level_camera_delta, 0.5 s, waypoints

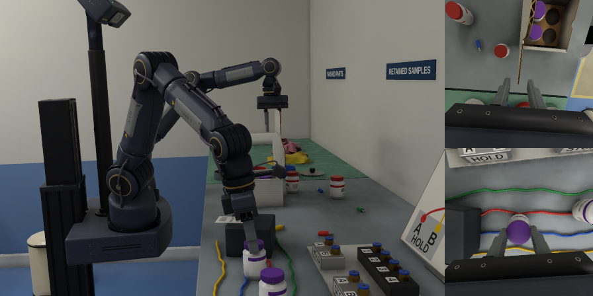R 51 351 919, 18 98 1, 1 0 -100, 41. L 180 191 1656, 0 100 -7, -100 0 -1, 30. Base. Camera 429, -1 15 99, 100 4 0

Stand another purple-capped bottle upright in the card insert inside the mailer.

R501405511500500500497 L500500500 B500500500
